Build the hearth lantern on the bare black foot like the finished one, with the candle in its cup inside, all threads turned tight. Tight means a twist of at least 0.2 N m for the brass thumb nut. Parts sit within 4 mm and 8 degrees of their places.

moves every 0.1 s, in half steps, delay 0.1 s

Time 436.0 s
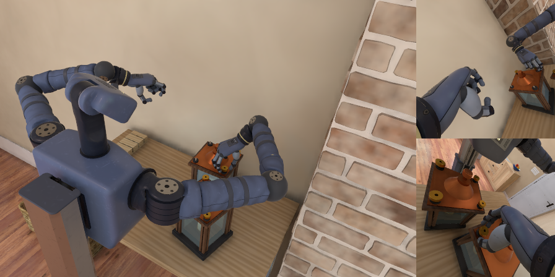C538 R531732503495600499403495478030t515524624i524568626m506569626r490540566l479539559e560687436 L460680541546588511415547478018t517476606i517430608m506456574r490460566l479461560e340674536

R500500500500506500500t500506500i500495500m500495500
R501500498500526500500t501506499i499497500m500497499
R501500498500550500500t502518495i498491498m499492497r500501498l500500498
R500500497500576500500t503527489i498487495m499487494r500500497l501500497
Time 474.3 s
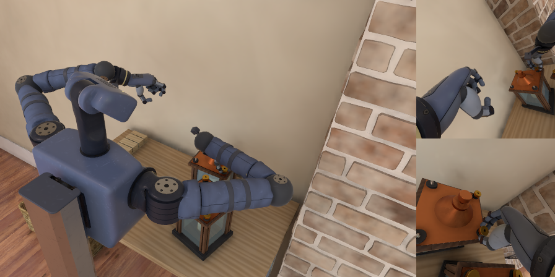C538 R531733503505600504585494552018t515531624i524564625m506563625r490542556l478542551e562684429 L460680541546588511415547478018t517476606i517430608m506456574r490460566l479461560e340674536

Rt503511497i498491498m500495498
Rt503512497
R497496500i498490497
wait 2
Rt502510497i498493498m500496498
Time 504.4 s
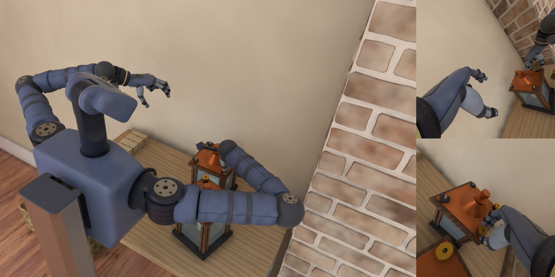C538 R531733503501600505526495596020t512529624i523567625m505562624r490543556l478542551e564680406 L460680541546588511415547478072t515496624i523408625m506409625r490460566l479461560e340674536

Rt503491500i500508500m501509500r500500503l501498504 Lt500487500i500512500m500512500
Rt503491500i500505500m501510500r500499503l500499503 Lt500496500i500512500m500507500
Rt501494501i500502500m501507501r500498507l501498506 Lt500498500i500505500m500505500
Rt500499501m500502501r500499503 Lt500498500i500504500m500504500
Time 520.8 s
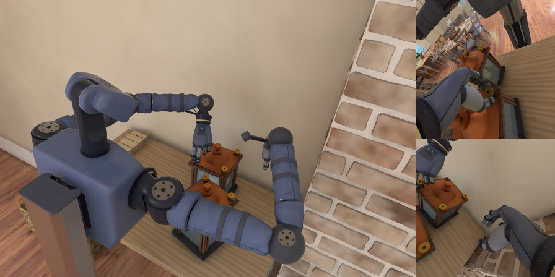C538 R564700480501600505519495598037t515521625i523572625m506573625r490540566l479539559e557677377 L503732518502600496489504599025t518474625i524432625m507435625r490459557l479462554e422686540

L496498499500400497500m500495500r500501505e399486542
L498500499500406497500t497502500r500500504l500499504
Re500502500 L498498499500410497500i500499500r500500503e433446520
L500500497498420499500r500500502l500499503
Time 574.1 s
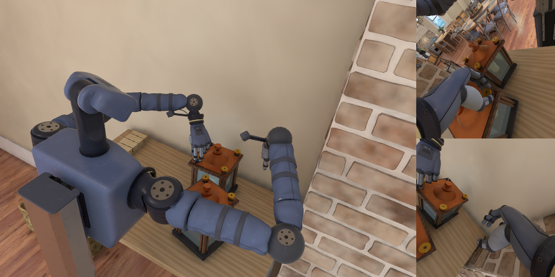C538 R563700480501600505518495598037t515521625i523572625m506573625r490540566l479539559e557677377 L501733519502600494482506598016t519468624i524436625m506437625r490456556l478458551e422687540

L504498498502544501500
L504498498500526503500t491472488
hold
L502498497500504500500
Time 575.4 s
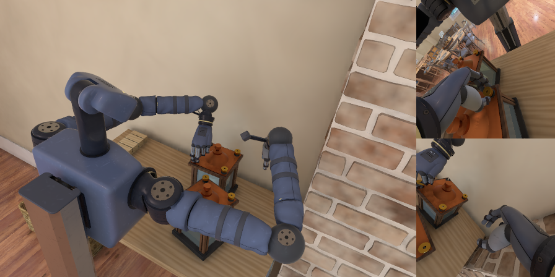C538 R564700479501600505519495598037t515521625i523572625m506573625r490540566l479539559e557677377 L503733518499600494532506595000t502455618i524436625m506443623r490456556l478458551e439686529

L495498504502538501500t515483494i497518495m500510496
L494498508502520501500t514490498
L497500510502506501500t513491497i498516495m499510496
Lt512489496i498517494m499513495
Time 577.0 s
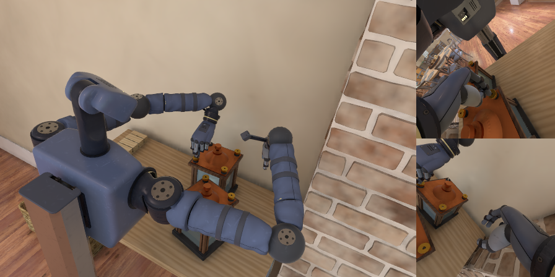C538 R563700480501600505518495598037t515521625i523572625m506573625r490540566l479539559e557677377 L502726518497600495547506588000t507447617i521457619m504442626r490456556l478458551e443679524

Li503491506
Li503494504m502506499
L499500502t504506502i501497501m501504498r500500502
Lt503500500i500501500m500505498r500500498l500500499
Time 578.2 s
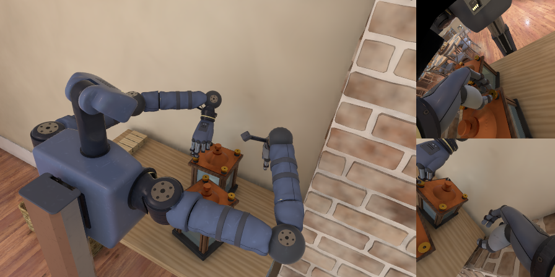C538 R563700480501600505518495598037t515521625i523572625m506573625r490540566l479539559e557677377 L502726518498600495518505598026t515473625i525432626m506432625r490460565l479461559e435681532

L497500500498438499500
L497500500498438499500i499499500r500500501
L497502500500436500500e429498539
L497500500500436500500
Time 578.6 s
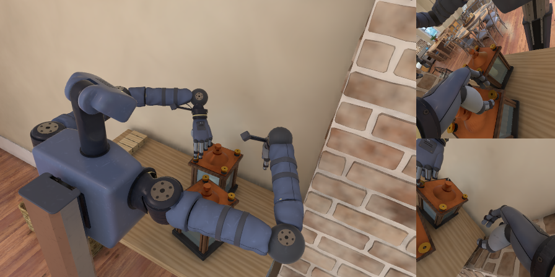C538 R563700480501600505518495598037t515521625i523572625m506573625r490540566l479539559e557677377 L502727518501600495471505595036t515479625i524428625m506428625r490460566l479461559e420681541

L497500500500438500500
L497500500501438498500e442480522
Re500500500 L497500500501438498500
L498500499498446499500e457470511
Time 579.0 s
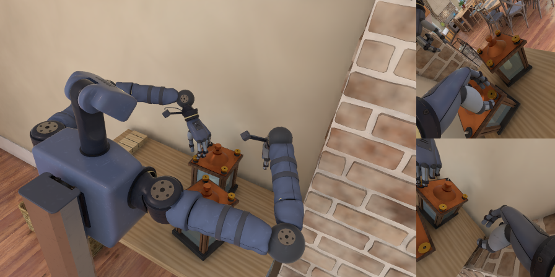C538 R563700480501600505518495598037t515521625i523572625m506573625r490540566l479539559e557677377 L501727519503600497435505576036t515479625i524428626m506428625r490460566l479461559e410678545

L498500499498456499500
L500498500498474499500
L500500500500490500500
hold
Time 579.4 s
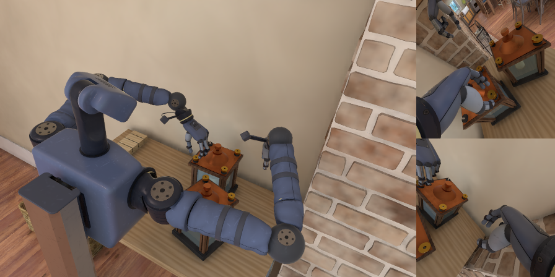C538 R563700480501600505518495598037t515521625i523572625m506573625r490540566l479539559e557677377 L501727519504600497417505555036t515479625i524428626m506428625r490460566l479461559e403672547

L500500500
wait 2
L500506500
L500512500
L498520499
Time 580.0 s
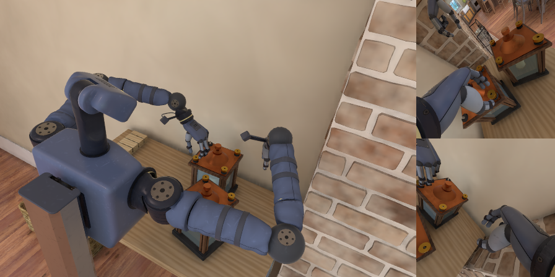C538 R563700480501600505518495598037t515521625i523572625m506573625r490540566l479539559e557677377 L501727519504600497417505555036t515479625i524428626m506428625r490460566l479461559e403673547

L498524499
L497520500
L500514500
L500508500
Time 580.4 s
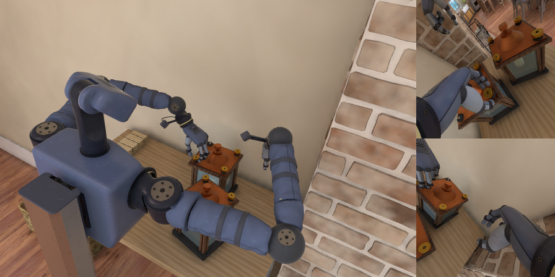C538 R563700480501600505518495598037t515521625i523572625m506573625r490540566l479539559e557677377 L501732519504600497417505555036t515479625i524428626m506428625r490460566l479461559e403675547

hold
hold
Lt500494500i500505500m500504500
Lm500505500
Lt500494500i500506500m500505500
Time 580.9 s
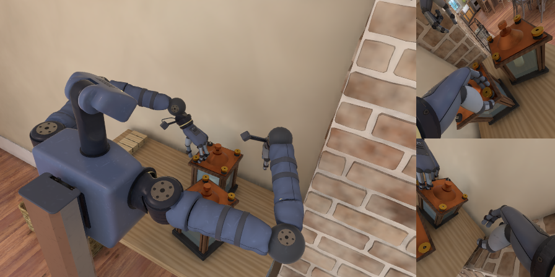C538 R563700480501600505518495598037t515521625i523572625m506573625r490540566l479539559e557677377 L501733518504600497417505555031t515477625i524430626m506430625r490460566l479461559e403676547

Lt500495500i500506500m500505500
Lt500495500i500506500m500505500
Lt500495500i500501500m500505500
Lt500493498i499504499m500503499
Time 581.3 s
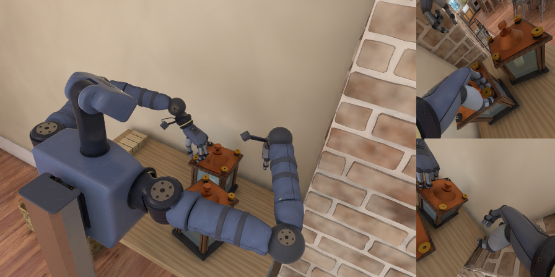C538 R563700480501600505518495598037t515521625i523572625m506573625r490540566l479539559e557677377 L501733518504600497417505555021t515472625i524435626m506435626r490460566l479461559e403676547

Lt502480493i498511496m499509496r500500498l500500498
Lt503468486i498518494m499515493r500500497
Lt504466484i498519493m499517492l501500497
L500500500500504500500t503466484i497520493m499518492r500500497e503500500
L500498500500520500500r500500497l501499497e511512498
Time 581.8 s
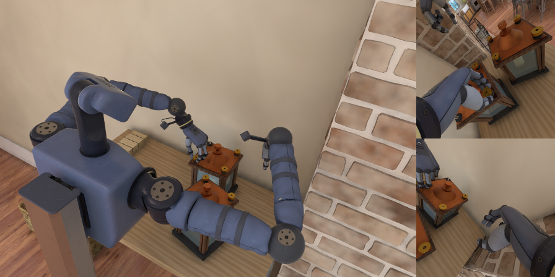C538 R563700480501600505518495598037t515521625i523572625m506573625r490540566l479539559e557677377 L501733519504600497417505555017t517468624i525437625m506436625r490460563l479461557e403676547

Re500504500 L500498500500534500500
L500500500498526499500i497520492r500500497l500500498e518518496
Lt499467485i497521492m501516492l500500498
Lr500499497l500500498
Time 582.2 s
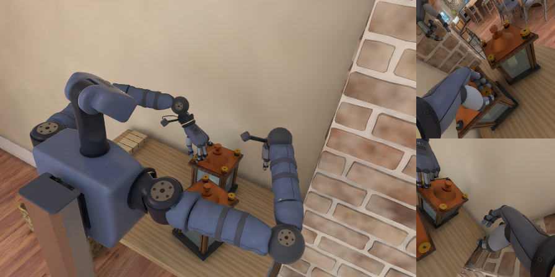C538 R563700480501600505518495598037t515521625i523572625m506573625r490540566l479539559e557677377 L501733519504600495428506569016t519468624i523436626m505438625r490460560l479460554e406679547

hold
hold
Lt497466484r499499499l500499499
L498498499500504500500
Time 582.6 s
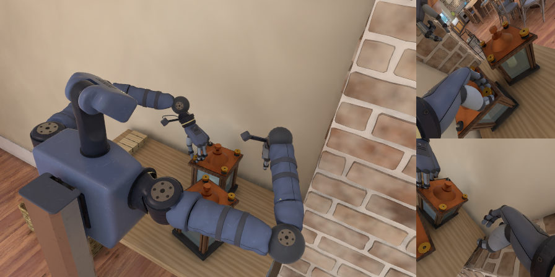C538 R563700480501600505518495598037t515521625i523572625m506573625r490540566l479539559e557677377 L501733519504600496428506569017t519469624i523436626m506437625r490459557l479460552e406679547

L498498499500520500500
L500500500500532500500t496467484i498520492r500499499l500499499
L498500499500524500500
hold
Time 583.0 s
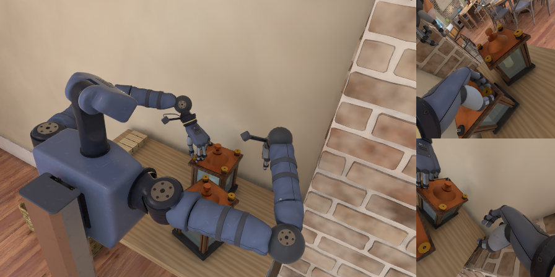C538 R564700480501600505518495598037t515521625i523572625m506573625r490540566l479539559e557677377 L502733519503600495438506578016t515468624i524436626m506438624r490458557l478459551e409682546

L495498496t501467485i496521492m499514493r500499499
hold
hold
hold
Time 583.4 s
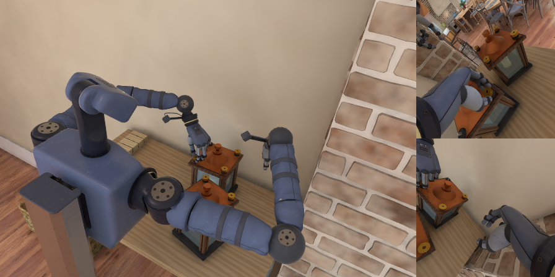C538 R563700480501600505518495598037t515521625i523572625m506573625r490540566l479539559e557677377 L502733519503600495439506579016t513468624i523436626m506438624r490457556l478458551e409682546

L497498498500512500500
L497498498500522500500
L497498498500518500500
hold
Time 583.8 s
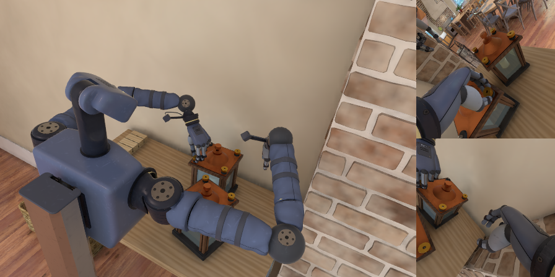C538 R564700480501600505518495598037t515521625i523572625m506573625r490540566l479539559e557677377 L502733519503600495447506584016t514468624i523436626m506439624r490457556l478458551e412683545

hold
L496498499500514500500
L497498498500522500500t503467485i498522491m500513494
L497498498500516500500
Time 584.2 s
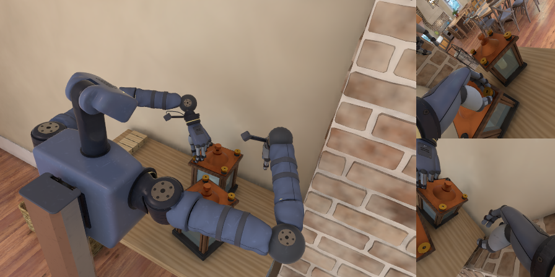C538 R563700480501600505518495598037t515521625i523572625m506573625r490540566l479539559e557677377 L502733519503600495453506588016t515468624i523435626m506439624r490457556l478458551e414684544

L494498498500508500500
hold
hold
hold
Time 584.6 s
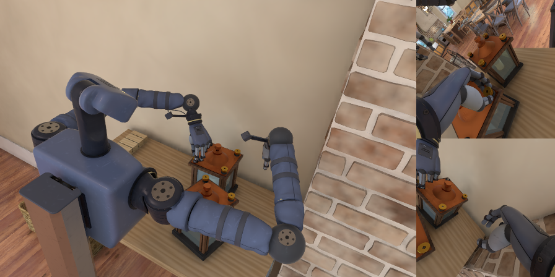C538 R564700480501600505518495598037t515521625i523572625m506573625r490540566l479539559e557677377 L502733519502600495457506590015t516468624i527437625m506439624r490457556l478458551e415684543

L495498496500514500500e514494495
L494498498500522500500
L494498498500516500500
hold
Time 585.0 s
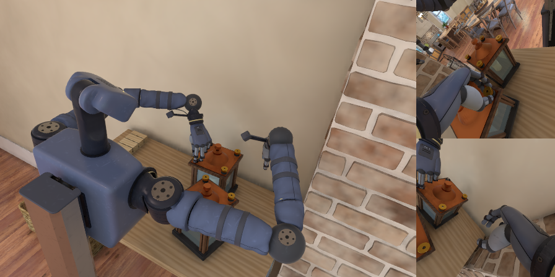C538 R564700480501600505518495598037t515521625i523572625m506573625r490540566l479539559e557677377 L502733519502600495466506594015t518468624i527437625m506440624r490457556l478458551e418683542

hold
Lt498474490i495516494m500509496
Lt499491498i498505499m500503499
Lt500501500i500499500m500499500
Lt500502500i501498500m500498500
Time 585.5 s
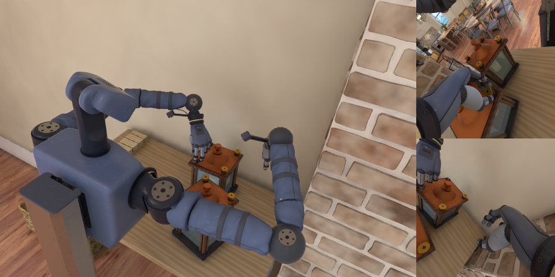C538 R564700480501600505518495598037t515521625i523572625m506573625r490540566l479539559e557677377 L502733519502600495466506594017t518469624i527436626m505439625r490457556l478458551e418683542

Lt500503500i501497500m501497500
Lt500504500i500496500m501496500
Lt498511500i499491500m501488500r500502504l500501504
Lt498509500i498492500m500487500r500501504l500501503
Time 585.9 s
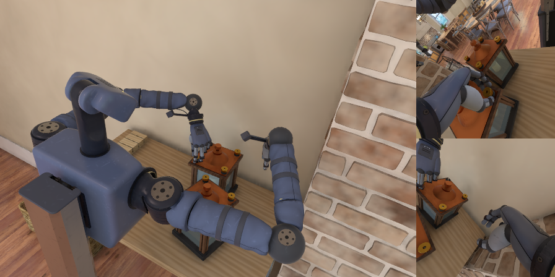C538 R563700480501600505518495598037t515521625i523572625m506573625r490540566l479539559e557677377 L502733519502600494467506594025t518473624i527432626m506434625r490457556l478458551e418683542

Lt498506500i497495500m500491500r500502507l501502506
Lm500498500l500501503
Lt499501500r500500504l500500503
L502494501m500502500r500500502l500500502
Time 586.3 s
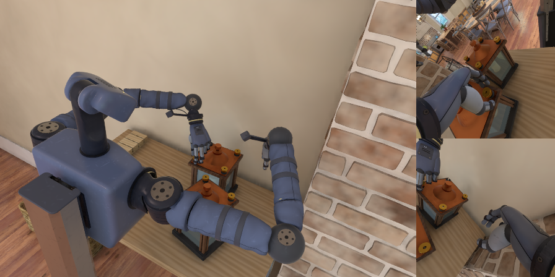C538 R563700480501600505518495598037t515521625i523572625m506573625r490540566l479539559e557677377 L501733519502600495467506594041t516481624i524425626m506424625r490459563l478460557e418683542

L503486500t499500500r500500502
L503468500502496501500
L499454502502490501500r500500502l501500501
L491446506500482500500
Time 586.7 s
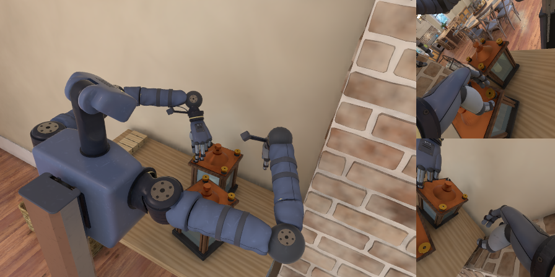C538 R563700480501600505518495598037t515521625i523572625m506573625r490540566l479539559e557677377 L502728519501600495465505593040t515481624i524425626m506425625r490459565l478460558e418682542

L479446512498474499500e453468517
L456460520498468499500e431468523
L437476528499464502500e405478524
L425490534499462502500e393484520
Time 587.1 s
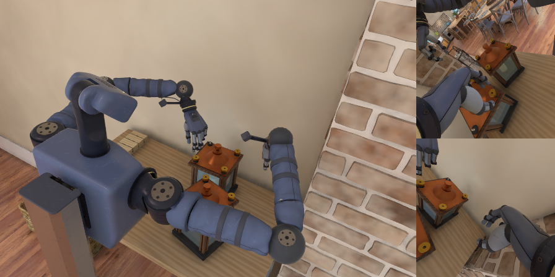C538 R563700480501600505518495598037t515521625i523572625m506573625r490540566l479539559e557677377 L495718522503600495446505584040t515481624i524425626m506425625r490459566l479460559e408675546

L418498537500462500500
L415500537500464500500
L415500537500464500500
L417500538500464500500e391490489
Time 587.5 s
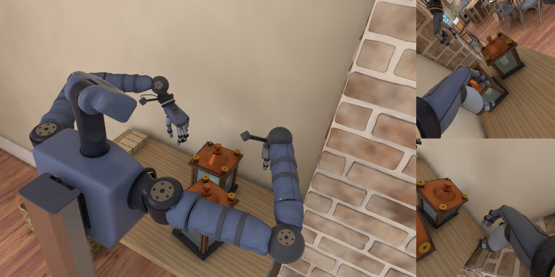C538 R563700480501600505518495598037t515521625i523572625m506573625r490540566l479539559e557677377 L475718531504600496422505563040t515481624i524425626m506426625r490459566l479460559e378673549

L417498538499464502500
L417498535499464502500
L417500535500464500500
L417500538500464500500
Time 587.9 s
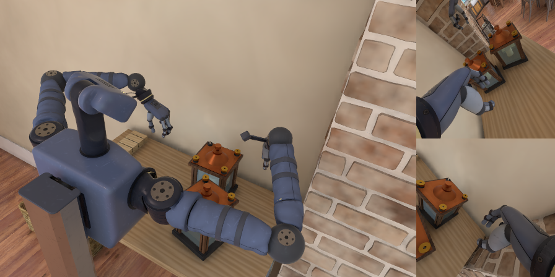C538 R563700480501600505518495598037t515521625i523572625m506573625r490540566l479539559e557677377 L457717539505600497408506539040t515481624i524425626m506426625r490459566l479460559e355672544

L417500538499462502500e414498459
L417500538499462502500
L418500537500464500500
L417500535502464501500
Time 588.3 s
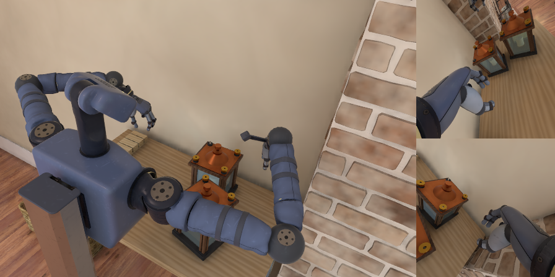C538 R563700480501600505518495598037t515521625i523572625m506573625r490540566l479539559e557677377 L439717548506600498401506511040t515481624i524425626m506426625r490459566l479460559e336674534

L415500537502464501500
L417500538499464502500
L418500537499464502500
L421504536500464500500
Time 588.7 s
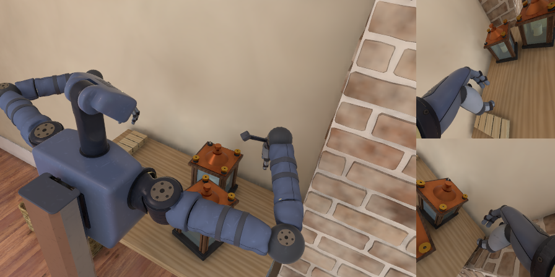C538 R563700480501600505518495598037t515521625i523572625m506573625r490540566l479539559e557677377 L420717556506600500402505483040t515481624i524425626m506426625r490459566l479460559e322677521

L425512534500464500500
L433528530499464502500
L444544526500462503500
L456562520502462501500
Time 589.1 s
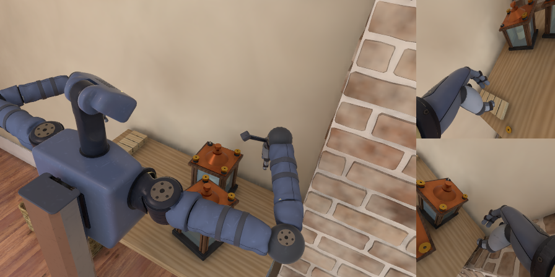C538 R563700480501600505518495598037t515521625i523572625m506573625r490540566l479539559e557677377 L407722562505600501409505460040t515481624i524425626m506426625r490459566l479460559e316680513

L465576517500464500500
L468584513500464500500
L468584513502464501500
L468582513502464501500
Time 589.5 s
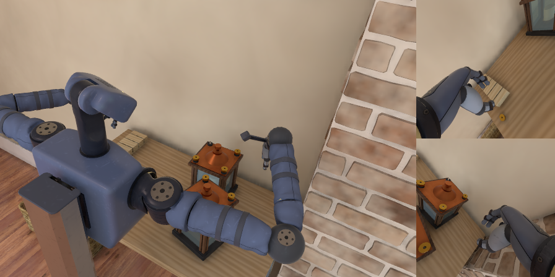C538 R563700480501600505518495598037t515521625i523572625m506573625r490540566l479539559e557677377 L399739566505600502423505436040t515481624i524425626m506426625r490459566l479460559e312681507

L469582515500462500500
L469584515500462500500
L469584515500462500500
L467584515502462501500
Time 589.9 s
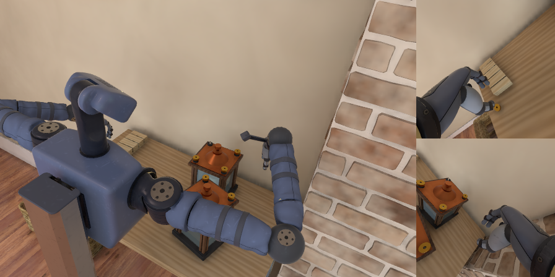C538 R563700480501600505518495598037t515521625i523572625m506573625r490540566l479539559e557677377 L391759570504600503447505415040t515481624i524425626m506426625r490459566l479460559e313682508

L468582513502464501500
L470574513500466500500
L476562512500470500500
L483542510502480501500
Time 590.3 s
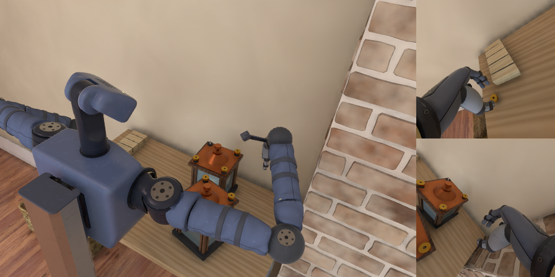C538 R563700480501600505518495598037t515521625i523572625m506573625r490540566l479539559e557677377 L386774572503600504467504406040t515481624i524425626m506426625r490459566l479460559e316684513

L489526504502488501500
L496512502500494500500
hold
hold
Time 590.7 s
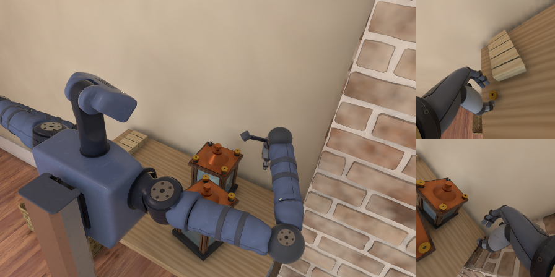C538 R563700480501600505518495598037t515521625i523572625m506573625r490540566l479539559e557677377 L384779573502600504475505403040t515481624i524425626m506426625r490459566l479460559e318685516

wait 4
L500506500500498500500
L500516500502498501500
L500526500502498501500
L500528500e514506518
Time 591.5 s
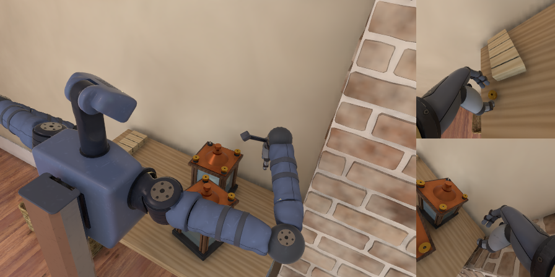C538 R563700480501600505518495598037t515521625i523572625m506573625r490540566l479539559e557677377 L384781573502600505476505403040t515481624i524425626m506426625r490459566l479460559e319686517

L500526500e514502518
L502518501
hold
L500502497
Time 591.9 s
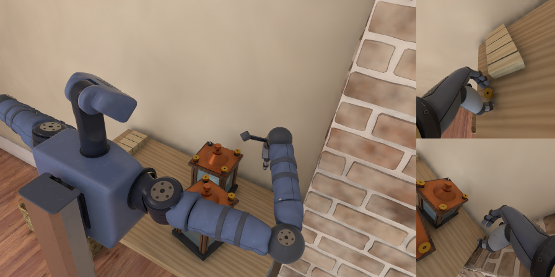C538 R563700480501600505518495598037t515521625i523572625m506573625r490540566l479539559e557677377 L384786573502600505476505403040t515481624i524425626m506426625r490459566l479460559e322687521

hold
hold
hold
Lt500495500i500506500m500505500
hold
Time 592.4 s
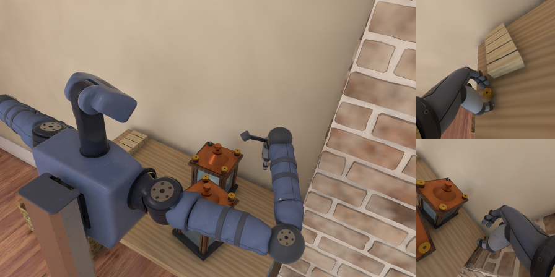C538 R563700480501600505518495598037t515521625i523572625m506573625r490540566l479539559e557677377 L384787573502600505476505403040t515481624i524425626m506426625r490459566l479460559e322687521

Li500506500
Lt500496500i500506500m500505500
Lt500496500i500506500
Lt500496500i500506500m500505500
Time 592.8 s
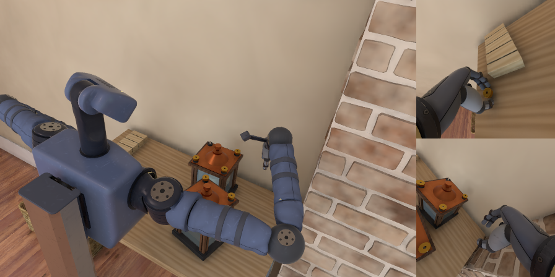C538 R563700480501600505518495598037t515521625i523572625m506573625r490540566l479539559e557677377 L384787573502600505476505403029t515476624i524433626m506431625r490459566l479460559e322687521

Lt500496500i500507499m500505500
Lt500499500i499502499m500505500
Lt500501500m500505500
Lt500497500i499502500m500500499
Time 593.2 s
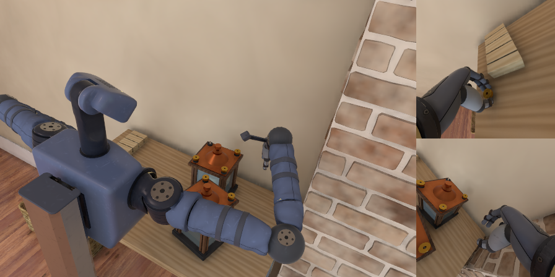C538 R563700480501600505518495598037t515521625i523572625m506573625r490540566l479539559e557677377 L384786573502600505476505403021t515474625i524438626m506437625r490459566l479460559e322687521

Lt501489498i499506499m500502499r500500499l500500499
Lt501482496i499508498m500504498r500500497l500500497
L500494500m500506498
L500484500i499510497m500507497r500500497
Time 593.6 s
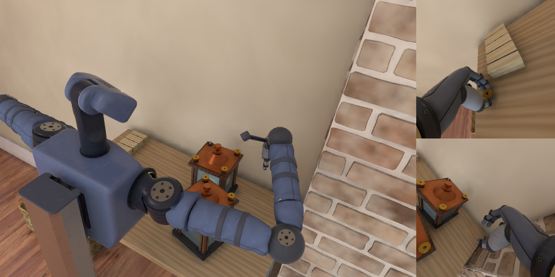C538 R563700480501600505518495598037t515521625i523572625m506573625r490540566l479539559e557677377 L384786573502600505476505403019t515472625i524438626m506437625r490459565l479460558e322687521

L500470500r500500497l501499498
L500458500l501499498
L500454500r500500497l501499498
L498464499m499506498r500500497l500500498
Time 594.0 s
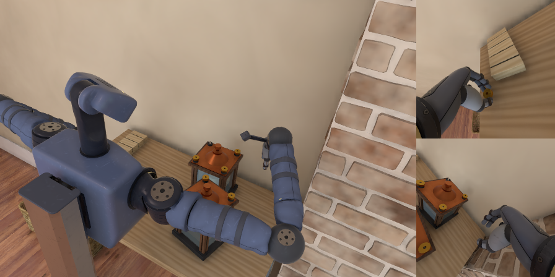C538 R563700480501600505518495598037t515521625i523572625m506573625r490540566l479539559e557677377 L384781573502600505476505403018t514472625i525439626m507438625r490459561l479460555e319685518

L500478500
Lt503484495r500499497l500500498
hold
hold
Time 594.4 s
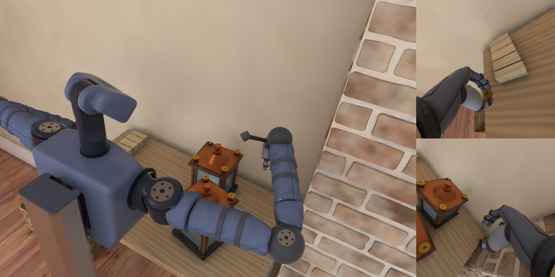C538 R563700480501600505518495598037t515521625i523572625m506573625r490540566l479539559e557677377 L384775573502600505476505403018t514472625i525439626m506438625r490459558l479459553e317684515

L500498500r499499499l500499499
Lt502484495i498510497m500507497
Lt502483495
Lr500499499
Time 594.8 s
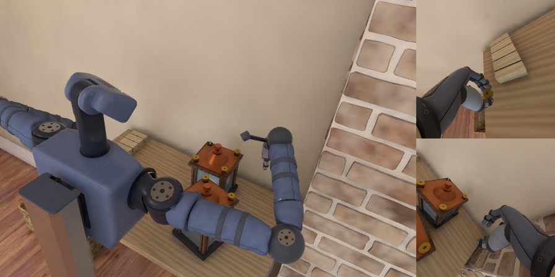C538 R563700480501600505518495598037t515521625i523572625m506573625r490540566l479539559e557677377 L384775573502600505476505403018t515472624i525438626m506438625r490458557l478459551e317684515

hold
L499500502t502482495i498511497
Lm500508497
Lt502481494i497511496
hold
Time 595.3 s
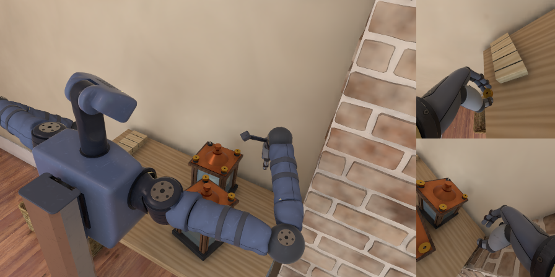C538 R563700480501600505518495598037t515521625i523572625m506573625r490540566l479539559e557677377 L384775573502600505476505403018t515472624i525439626m506438625r490457556l478458551e317684515

hold
Lt502480494i498512496l501501502
hold
Li498510497
Ll501502501
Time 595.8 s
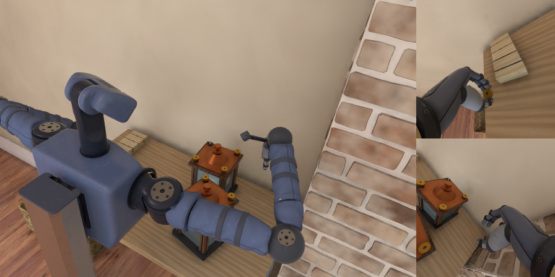C538 R563700480501600505518495598037t515521625i523572625m506573625r490540566l479539559e557677377 L384775573502600505476505403018t515472624i524439626m507438625r490457556l479459553e317684515

hold
Li498511496
hold
hold
